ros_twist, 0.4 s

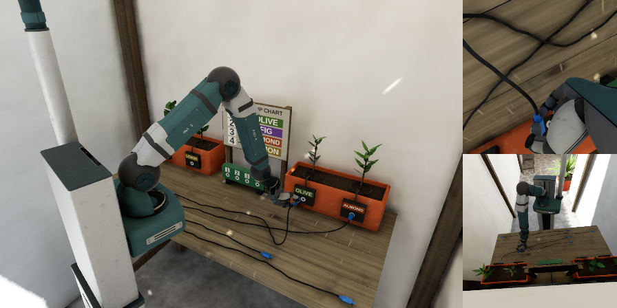R 603 -147 106, 71 -60 -38, 7 59 -81, 4, tips 18 32 108, 18 57 109, 7 45 62. Base. Camera -237 -739 847, 58 67 -46, 75 -66 -1

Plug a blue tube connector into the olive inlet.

twist: {linear: {x: 0.053, y: 0.121, z: -0.045}, angular: {x: -0.23, y: 0.13, z: 0.58}}
gripper: {position: 0.000}
thumb: {thumb_x: 0.003, thumb_y: 0.021, thumb_z: -0.014}
index: {index_x: 0.004, index_y: -0.016, index_z: -0.019}
middle: {middle_x: 0.000, middle_y: 0.000, middle_z: 0.000}
cmd_vel: {linear: {x: 0.000, y: 0.000}, angular: {z: 0.000}}
